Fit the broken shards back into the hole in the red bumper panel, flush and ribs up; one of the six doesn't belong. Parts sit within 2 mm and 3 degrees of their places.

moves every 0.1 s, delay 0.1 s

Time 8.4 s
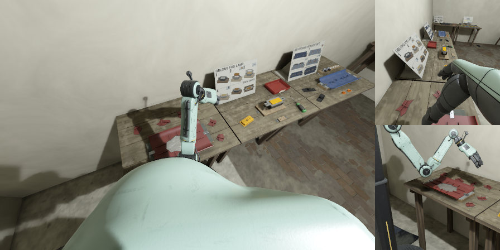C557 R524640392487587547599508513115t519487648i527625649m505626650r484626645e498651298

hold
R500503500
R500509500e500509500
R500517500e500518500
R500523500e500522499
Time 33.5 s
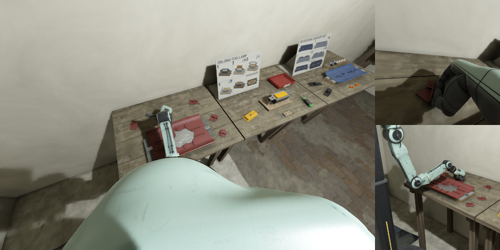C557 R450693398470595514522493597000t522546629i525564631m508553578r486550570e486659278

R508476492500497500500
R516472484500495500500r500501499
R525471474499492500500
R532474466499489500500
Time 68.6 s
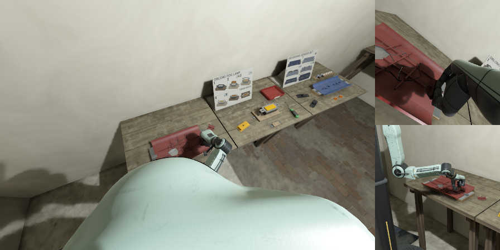C557 R527710354496599511456489589000t522546628i525563631m508554576r486551568e498664252

R462497493499472501500
R462498493499472501500
R462499493499472501500
R462500492499472501500
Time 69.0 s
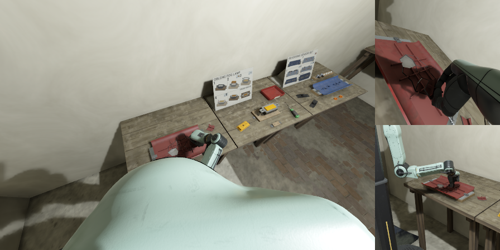C557 R510709350493599508423489563000t522546628i525563631m508554576r486551568e499664255

R462501492499472501500
R462502492499472502500
R462504492499472501500
R461506492499472501500
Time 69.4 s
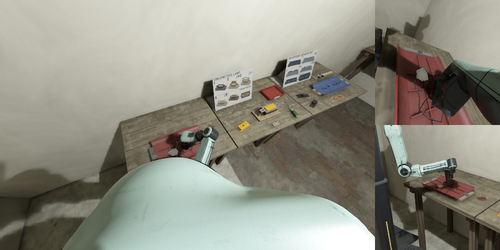C557 R493709346490599503404489526000t522546628i525563631m508554576r486551568e500663261

R463508492499473501500
R465511492500475501500
R471514494500479501500
R477516495499483501500
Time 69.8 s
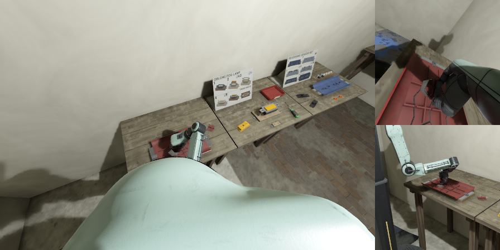C557 R477713343490599499401490487000t522546628i525563631m508554576r486551568e498662267

R486514497499490501500
R494511498500496500500
R498506499
R499502499
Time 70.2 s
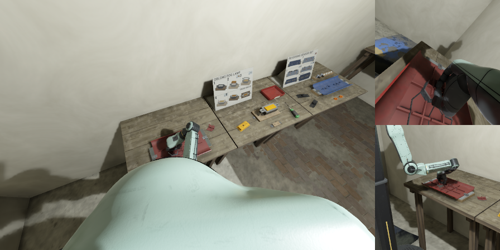C557 R472719341490599497404490474000t522546628i525563631m508554576r486551568e497661271

R500500500500500501500
R500500500
hold
R500504500t503509495m500500499r500501499
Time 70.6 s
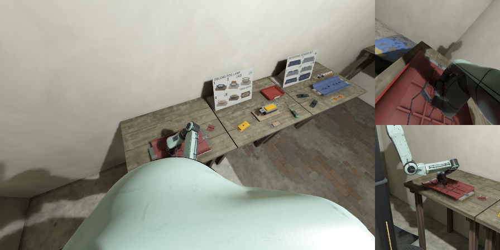C557 R472719341489599497404489474000t522546628i525563631m508554576r486551568e497661271

R500509499500499500500
R500509499
R500507500
R500505501
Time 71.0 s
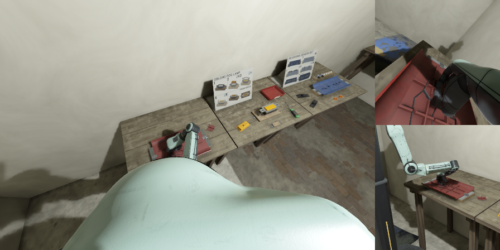C557 R472722341489599497404489474000t523546628i525563631m508554576r486552567e497661271

R500503500
R500502500
hold
hold
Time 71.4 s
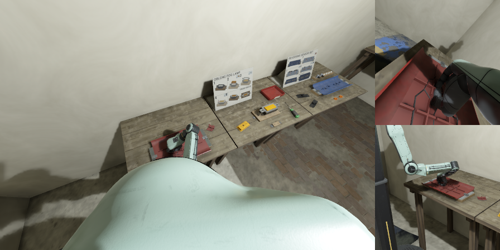C557 R472724341489599497404489474000t523546628i525563630m508554576r486552567e497661271

Rt501508496
Rt501504499i501496498
Rt500499500i500499500
R500499500i500501500
hold
Rt500499500i500501500
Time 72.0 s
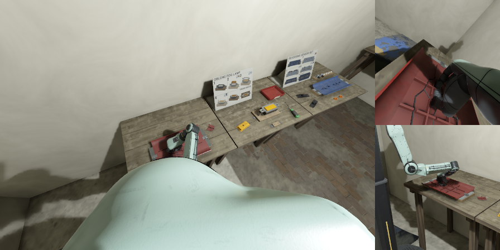C557 R472724341489599497404489474000t523544629i525564631m508554576r486552567e497661271

Rt500498500i499502500
Rt500494500i499507499m500499502r500499502
Rt500493500i499510499m500499507r500498506
Rt500495500i499507500m500499510
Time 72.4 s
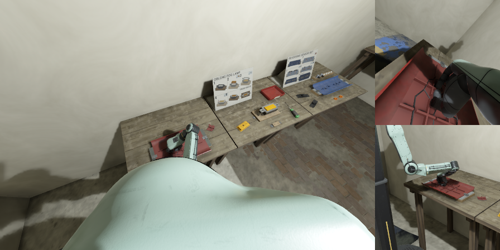C557 R472724341489599497404489474000t522542628i525567631m508553576r486552567e497661271

Rt500499500m500499509r500499507
Rt500501500m499500506r500499506
Rm499500504r500499506
hold
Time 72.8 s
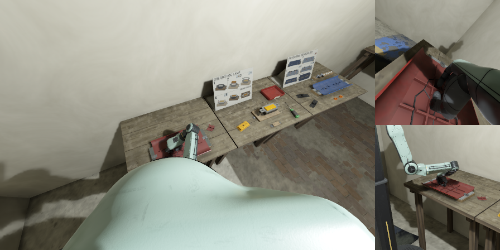C557 R472724341489599497404489474006t522538628i524574631m508552587r486549576e497661271

hold
R500495500t500497500i500503500
R500489500t500494501i499506500
R501481501500501500500t500491501i499509500
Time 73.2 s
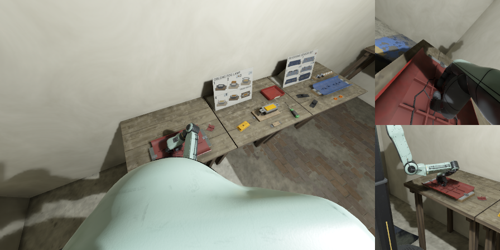C557 R472723341489599497404489474007t522538628i524575631m508552589r486549579e497661271

R502473504500502500500t500491502i499509500
R504466514500506500500t500494500
R507464525500511500500
R510470534499515500500t500499499
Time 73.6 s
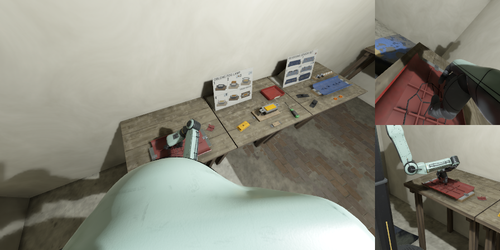C556 R473711344489599498403489478022t522527630i523586631m507552589r486549579e498661272

R511479538499517500500
R511485539500518500500
R512490539500518500500
R511493537501517500500
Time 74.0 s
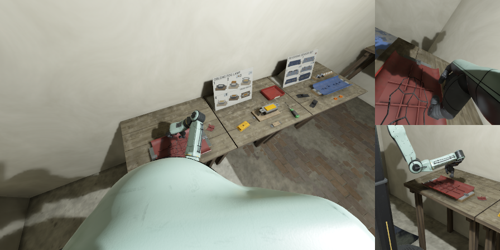C557 R478701360489599500401489503023t522527629i522586631m507552589r486549579e500658281

R510496534501515500500
R509498528501513500500
R507500522501510500500
R504501514501507500500
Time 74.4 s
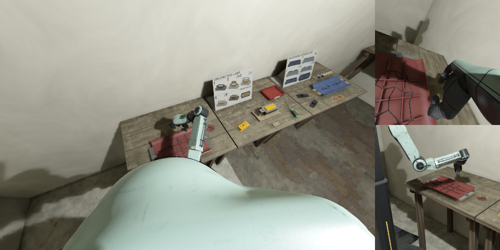C557 R482698375489599502404489525023t522527629i522586631m507552589r486549579e503656288

R502500508501504499500
hold
hold
hold
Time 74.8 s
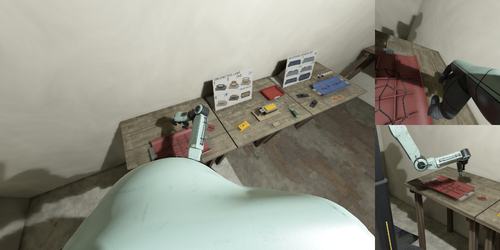C557 R483699380490599504406489532023t522527629i522586631m507552589r486549579e503655289

hold
hold
R500500500
hold
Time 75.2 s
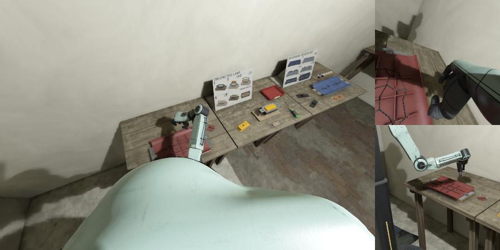C557 R483699380490599504406489532023t522527629i522586631m507552589r486549579e503655289

hold
hold
hold
hold
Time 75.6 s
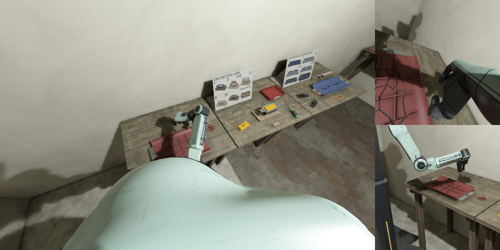C557 R483699380490599504406489532023t522527629i522586631m507552589r486549579e503655289

done
